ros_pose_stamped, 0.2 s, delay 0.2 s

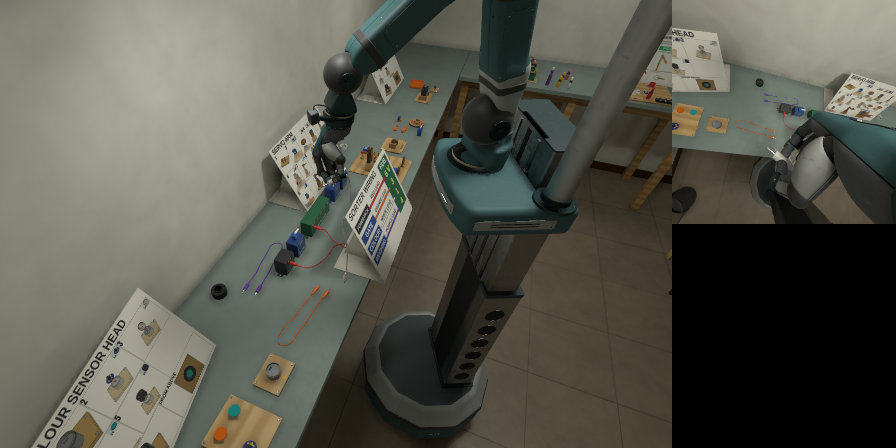R 414 111 530, -25 52 -82, 50 -66 -57, 0, tips 18 35 106, 19 55 107, 7 45 63. Base. Camera 430 766 1043, -2 -72 -70, -100 3 0
pose: {position: {x: 0.4140, y: 0.1105, z: 0.5303}, orientation: {x: -0.909, y: -0.288, z: 0.043, w: 0.299}}
gripper: {position: 0.0000}
thumb: {thumb_x: 0.0180, thumb_y: 0.0351, thumb_z: 0.1059}
index: {index_x: 0.0191, index_y: 0.0548, index_z: 0.1072}
middle: {middle_x: 0.0068, middle_y: 0.0451, middle_z: 0.0629}
base: {forward: 0.0000, left: 0.0000, turn_left: 0.000}

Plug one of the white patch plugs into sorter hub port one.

pose: {position: {x: 0.4140, y: 0.1105, z: 0.5304}, orientation: {x: -0.909, y: -0.288, z: 0.043, w: 0.300}}
thumb: {thumb_x: 0.0209, thumb_y: 0.0534, thumb_z: 0.0977}
index: {index_x: 0.0240, index_y: 0.0349, index_z: 0.0874}
middle: {middle_x: 0.0068, middle_y: 0.0452, middle_z: 0.0629}
base: {forward: 0.0001, left: 0.0000, turn_left: -0.001}
